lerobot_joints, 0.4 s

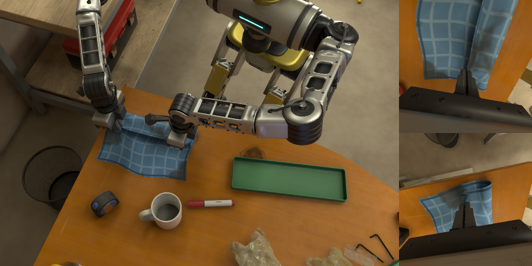R joints 100 43 -112 89 -78 73 -65, 488 -216 36, -3 8 -100, -95 -30 1, 2. L joints 100 10 -109 90 -80 68 5, 429 -29 37, 2 -8 -100, -95 -30 1, 2. Torso joints 270. Base. Camera 798 260 1018, -39 -23 -89, -55 84 2
{"right_j1.pos": 99.7, "right_j2.pos": 43.0, "right_j3.pos": -111.6, "right_j4.pos": 89.0, "right_j5.pos": -77.6, "right_j6.pos": 73.4, "right_j7.pos": -65.1, "right_grip.pos": 2, "left_j1.pos": 99.5, "left_j2.pos": 9.6, "left_j3.pos": -108.9, "left_j4.pos": 89.8, "left_j5.pos": -80.2, "left_j6.pos": 68.1, "left_j7.pos": 4.7, "left_grip.pos": 2, "t1.pos": 269.7, "forward.pos": 0.0, "left.pos": 0.0, "turn_left.pos": 0.0}

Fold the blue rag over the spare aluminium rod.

{"right_j1.pos": 98.2, "right_j2.pos": 41.7, "right_j3.pos": -111.3, "right_j4.pos": 86.6, "right_j5.pos": -77.7, "right_j6.pos": 72.9, "right_j7.pos": -66.1, "right_grip.pos": 22, "left_j1.pos": 98.5, "left_j2.pos": 9.5, "left_j3.pos": -109.3, "left_j4.pos": 88.1, "left_j5.pos": -80.5, "left_j6.pos": 67.8, "left_j7.pos": 3.3, "left_grip.pos": 22, "t1.pos": 269.0, "forward.pos": 0.2, "left.pos": 0.1, "turn_left.pos": 0.0}
